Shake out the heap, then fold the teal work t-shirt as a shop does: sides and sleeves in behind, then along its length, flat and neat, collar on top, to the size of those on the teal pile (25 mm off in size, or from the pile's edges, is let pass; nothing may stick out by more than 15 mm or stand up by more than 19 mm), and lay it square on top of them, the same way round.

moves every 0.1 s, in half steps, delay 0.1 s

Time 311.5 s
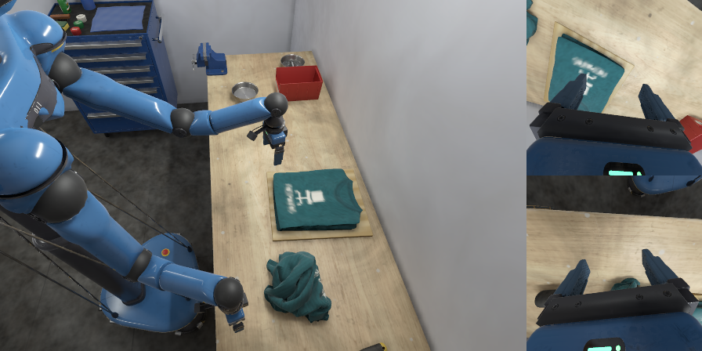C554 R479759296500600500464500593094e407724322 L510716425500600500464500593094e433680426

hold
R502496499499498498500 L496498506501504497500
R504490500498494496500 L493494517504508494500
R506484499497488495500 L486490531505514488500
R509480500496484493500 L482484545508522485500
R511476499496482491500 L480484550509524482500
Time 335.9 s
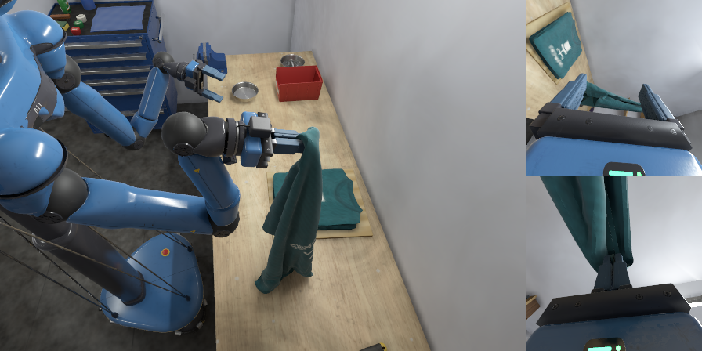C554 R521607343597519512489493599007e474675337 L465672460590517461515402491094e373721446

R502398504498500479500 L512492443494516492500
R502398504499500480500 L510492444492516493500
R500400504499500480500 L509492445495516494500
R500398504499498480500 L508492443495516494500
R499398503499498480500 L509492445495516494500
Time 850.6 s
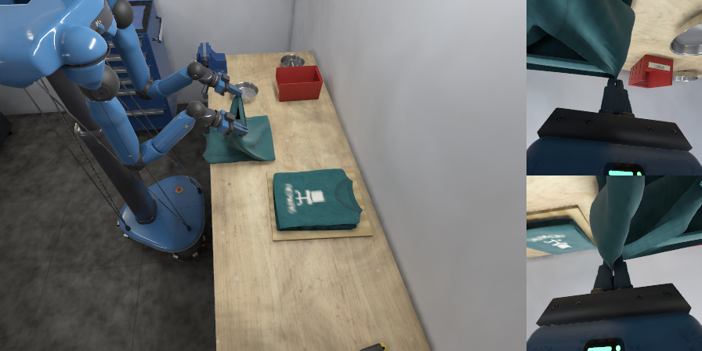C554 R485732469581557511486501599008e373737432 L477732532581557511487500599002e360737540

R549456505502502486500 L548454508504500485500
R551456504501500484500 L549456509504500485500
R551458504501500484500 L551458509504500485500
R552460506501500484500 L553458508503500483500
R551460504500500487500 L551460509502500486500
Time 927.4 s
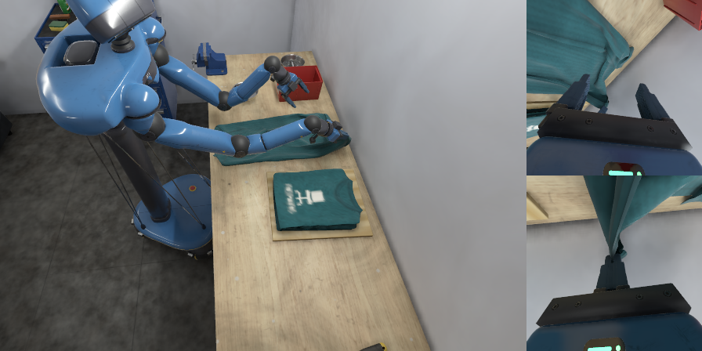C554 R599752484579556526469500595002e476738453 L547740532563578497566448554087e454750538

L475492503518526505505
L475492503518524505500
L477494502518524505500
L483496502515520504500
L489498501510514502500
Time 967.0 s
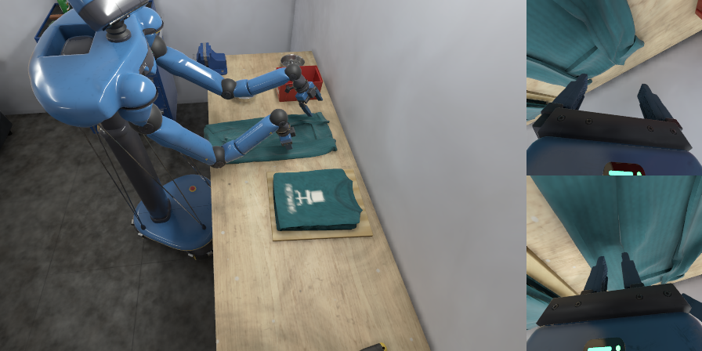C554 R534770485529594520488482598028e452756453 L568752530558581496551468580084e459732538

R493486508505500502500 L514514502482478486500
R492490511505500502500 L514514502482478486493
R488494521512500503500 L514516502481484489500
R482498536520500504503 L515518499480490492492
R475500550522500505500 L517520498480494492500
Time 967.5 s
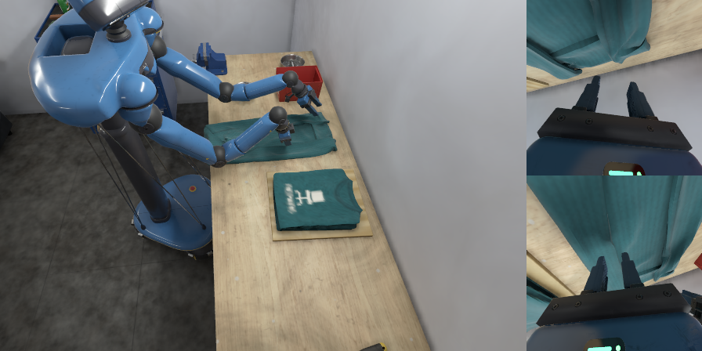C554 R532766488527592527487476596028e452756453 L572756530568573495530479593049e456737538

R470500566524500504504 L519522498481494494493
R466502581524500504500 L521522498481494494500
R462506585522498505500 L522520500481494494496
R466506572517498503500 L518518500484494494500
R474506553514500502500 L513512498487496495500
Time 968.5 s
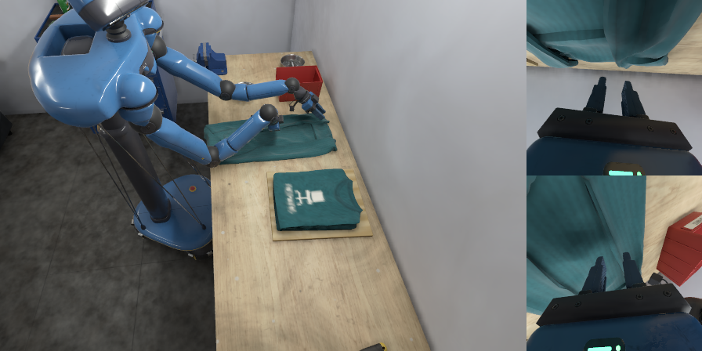C554 R520768514523583552489450586032e444760456 L580764530575564484521500598030e457736541

R503510512 L510514502
R504516518 L514522502
R503520521 L515528504
R500522518 L515532504500502500500
R497522512499500498500 L514532502
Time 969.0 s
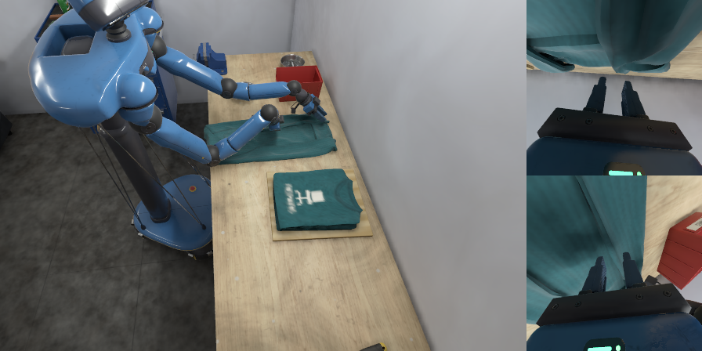C554 R521771518522583552489450586032e444760458 L583769530575565484522500598030e459733541

R499518507 L510528502
R500514504 L505518502
L501508502
hold
hold
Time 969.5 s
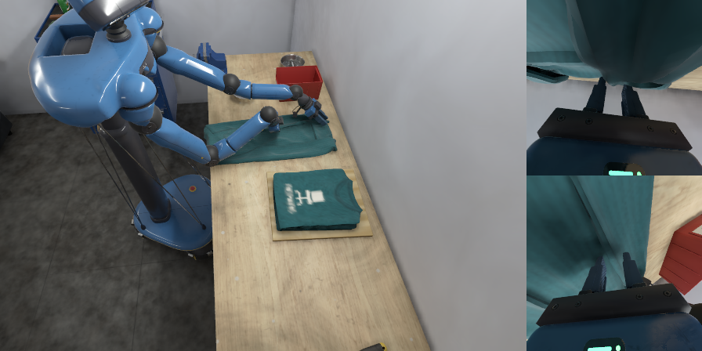C554 R521776520523583551489450586032e442761458 L585775531575564483522500597030e462728542

hold
R498502501500500500493 L502500499500498500492
R497504504501500502483 L502500499499498498484
R497504504
R498504501500500500470 L498500501500500500470
R500506496
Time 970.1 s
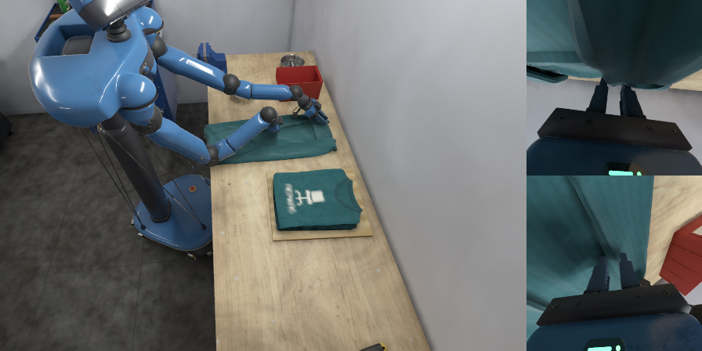C554 R521776520522583552489450586015e442761458 L586775531575564483522500598018e462728542

R500508491
hold
hold
hold
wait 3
R500494500 L501492502500502500500
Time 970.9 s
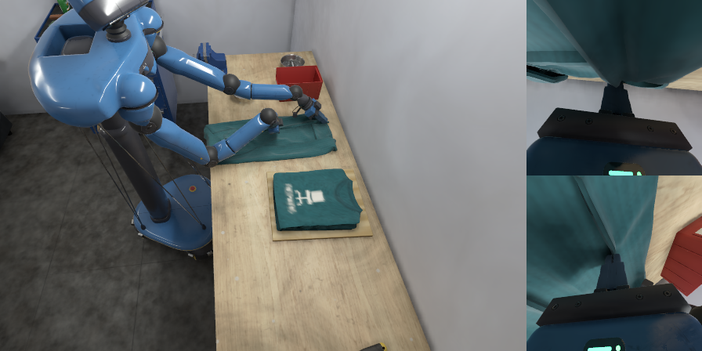C554 R521778519523583552489450586002e442761457 L585775531575564483522500598002e462728542

R499484503 L502484504500504500500
R496474506 L501474506500506500500
R496468506 L501466506499506498500
R494464505497500499500 L499464507499506498500
R494464505 L498464505499508498500
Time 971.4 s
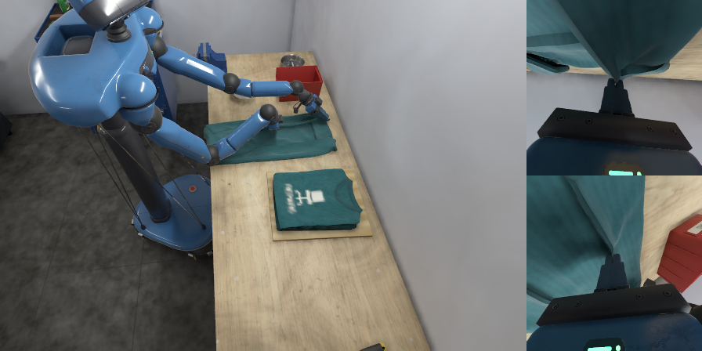C554 R520772520523583551489450586002e443760458 L586769532575563480526500597002e462728543

R495464503 L498464505499508498500
R495466503 L500464504499508498500
R494466501 L499464503499508498500
R494466501 L496464502499508498500
R494472501 L496472502500506500500
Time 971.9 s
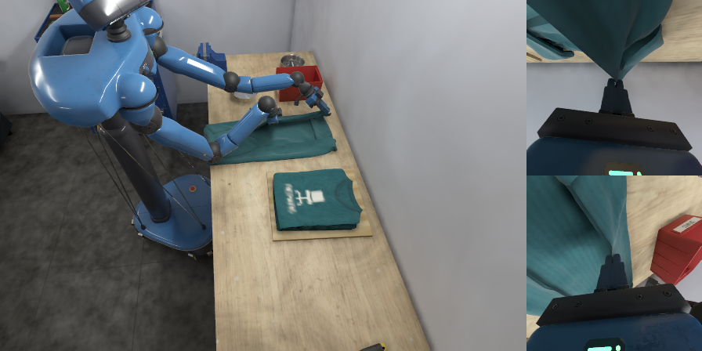C554 R519762521523583550489451586002e446758461 L585759534574562474533500594002e462728546

R494482501 L498480501500504500500
R497490499 L498488501
hold
hold
hold
hold
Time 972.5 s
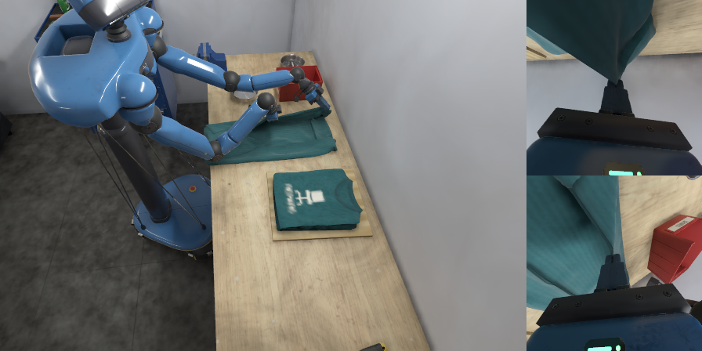C554 R518759521523583550489451586002e447757461 L585756534573562472535500594002e462727546

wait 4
R500500496 L501500493
R501500488 L502502486
R502504481503500501500 L503504479499498498500
R505508478 L505508473499496498500
R505510478 L505512473500494500500
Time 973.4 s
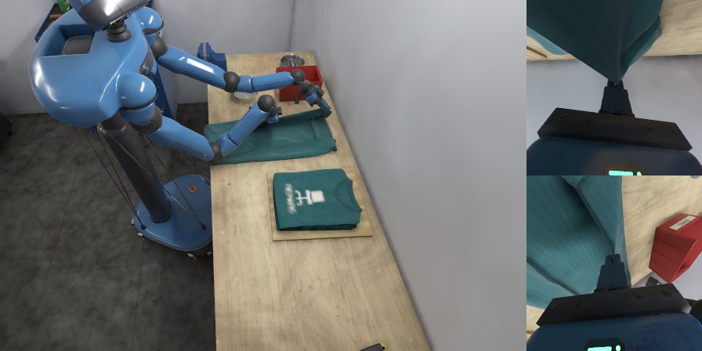C554 R518760518523583551489450586002e447758460 L586757531574561473534500594002e462727545

R504512480 L505512478500494500500
R504516485 L506516479500496500500
R504520485 L505520482500496500500
R504526485 L504524485500494500500
R505528487 L504524485500494500500
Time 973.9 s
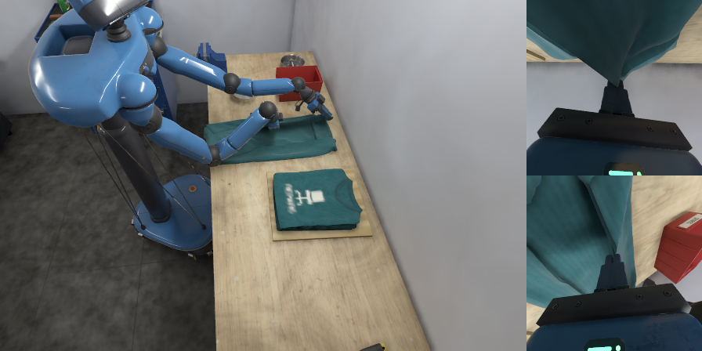C554 R520764513523583551489450586002e445759457 L587762525575562477529501596002e463726541

R504526489 L504522485500494500500
R503524492 L504522489502494499500
R503526492 L503524492500494500500
R503528492 L503524492500494500500
R502522495 L501520493
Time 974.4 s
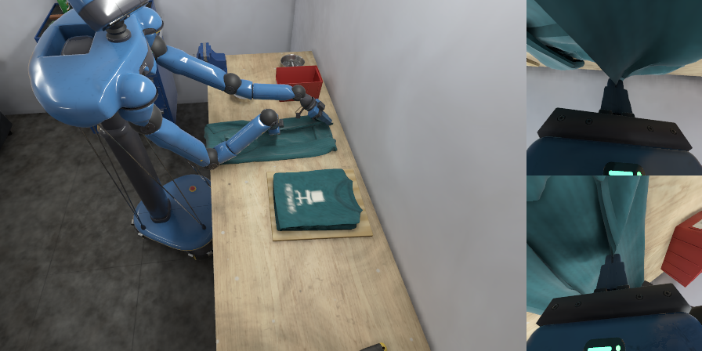C554 R521772510523583551489450586002e443762454 L588769522576562481524500597002e464724538

R500516496 L500512496500498500500
hold
L500500500
hold
hold
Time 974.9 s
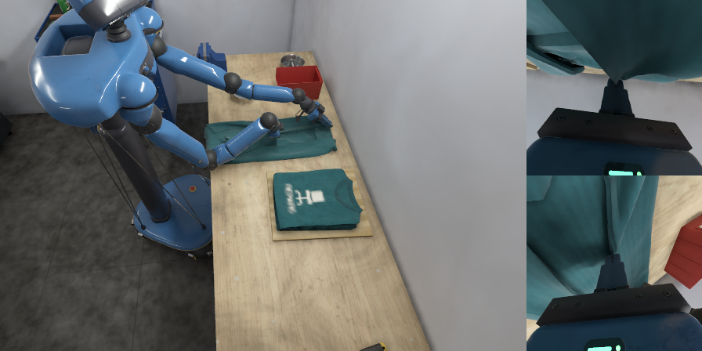C554 R521775510523583551489450586002e441763453 L588771521577562482522500597002e465722537

hold
hold
R500492504500500500522 L498500501500500500526
R501486506
R500490504 L499500503502498499500
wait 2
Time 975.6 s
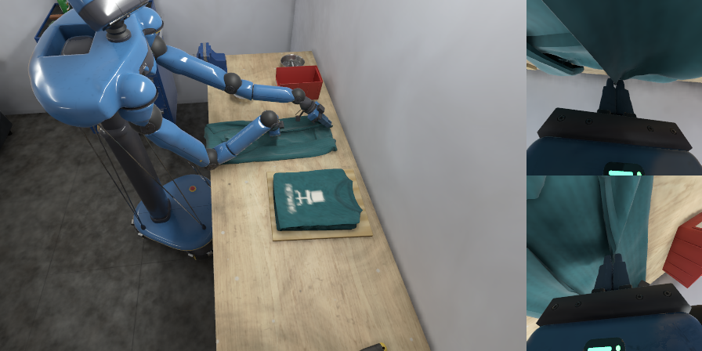C554 R521773511523583551489450586013e442762454 L588771521577562483522500598012e464723537

hold
hold
hold
L500500500
R499498498 L500496500
R498486492 L494482501
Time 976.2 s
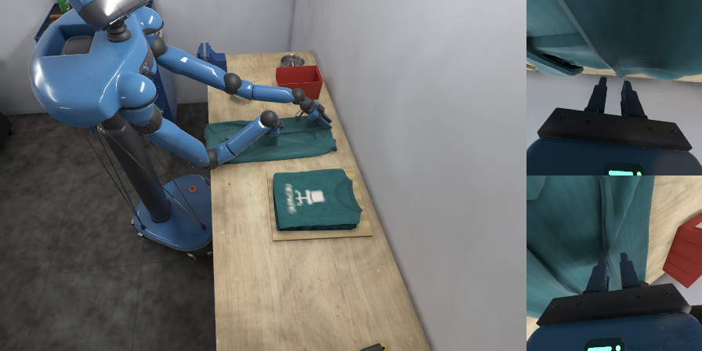C554 R521773511523583551489450586024e442762454 L588771521577562483522500598028e464723537

R498472483499500498505 L486466503498502501503
R499458471494496492500 L478452509
R502450463489492486512 L471442514499502503508
R504448462487488482500 L466444517502504504500
R507454463485486478517 L467450518502506504505
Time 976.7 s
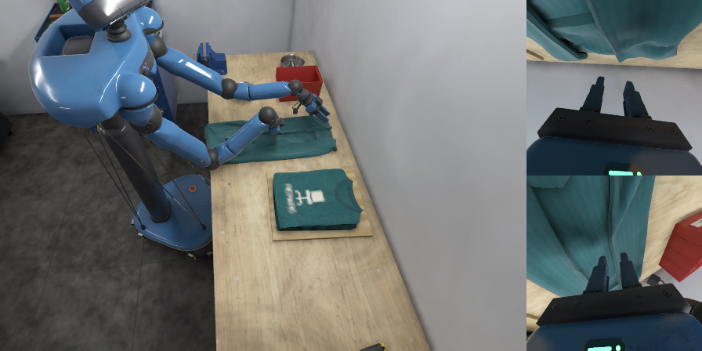C554 R521764504527584548482456588028e444761453 L583760523576562482523501597036e460732538

R507464468483484479500 L469464518507506505500
R506470475482482482504 L469474515513508505504
R506474477481480485500 L470480512518510505500
R507478479481480485504 L469482510520510504504
R508480480483480484500 L469484509520510504500
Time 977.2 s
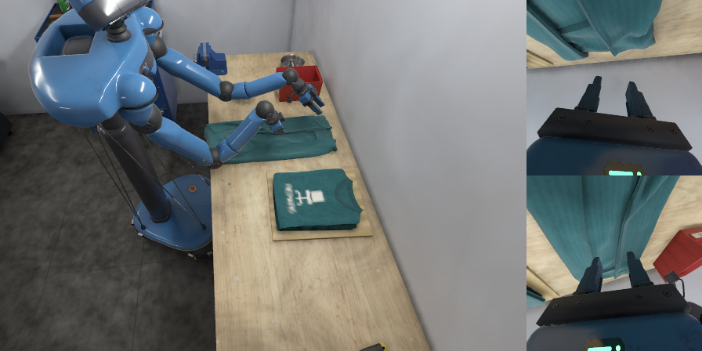C554 R523754496535585539460475588049e447759453 L574751528572567483530491595049e456737540

R509480482483478484505 L469486509520510504504
R511482481483478484500 L471486510520508504500
R512484483483480484504 L471488510520508504505
R513484485481480485500 L470488508520510504500
R513484485481480485504 L470488508521510506504
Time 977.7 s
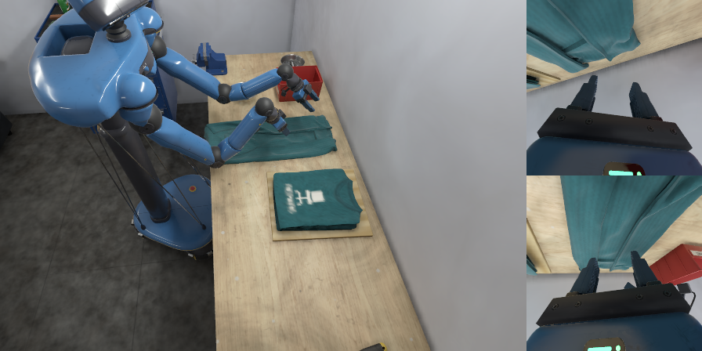C554 R526750491541585533441497580058e450757453 L566747530569572490539475588058e454740539

R511486486483480484500 L470490506521510506500
R513486485483480484504 L470492506520510504504
R513486485483480484500 L470492506521510503500
R513488485481478485505 L470490506520510504504
R511488486480478487500 L470490508520514504500
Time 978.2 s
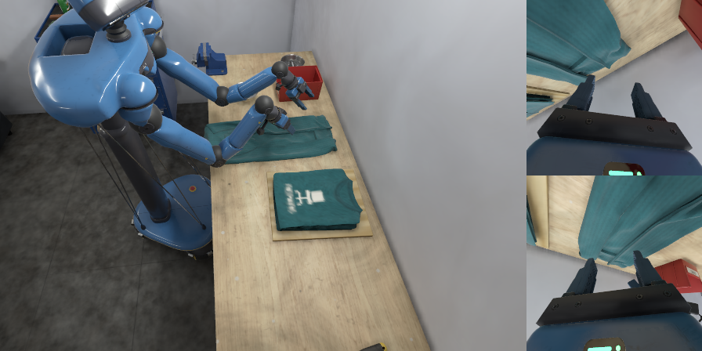C554 R530746487548583528427520566071e451756454 L557745532565576499548460578070e452743538

R512488488481478489504 L469490509519520502505
R512490488480478490500 L468492507517522503500
R511490486480478490504 L470492506517522503504
R511488486480478490500 L469492504517522503500
R514490487480480490504 L469492504517522503504
